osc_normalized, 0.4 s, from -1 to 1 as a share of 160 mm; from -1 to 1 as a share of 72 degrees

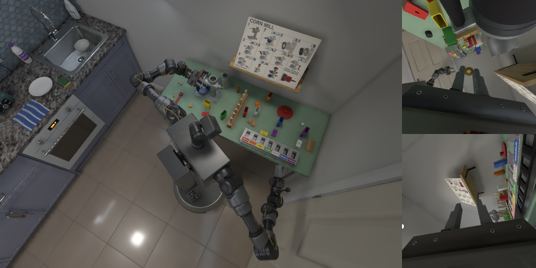R 410 -344 176, 70 67 25, 9 26 -96, 34. L 384 398 246, 41 -80 -44, 84 14 53, 19. Base. Camera -121 -336 1489, 19 33 -92, 80 -59 -5

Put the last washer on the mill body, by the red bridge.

[0.000, 0.000, 0.000, 0.000, 0.000, 0.000, 0.38, -0.210, 0.535, -0.116, -0.112, -0.155, -0.037, 1.00, 0.000, 0.000, 0.000]
